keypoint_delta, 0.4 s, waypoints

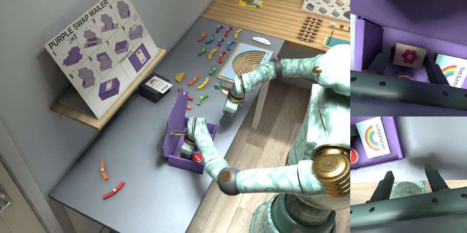R 204 1151 1044, -25 97 8, 31 0 95, 62. L 26 1255 910, -25 97 8, 31 0 95, 67. Base. Camera 1272, -1 74 67, 100 1 0

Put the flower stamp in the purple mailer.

R489484497508502498492497502 L501469500500499501500500501 B500500500
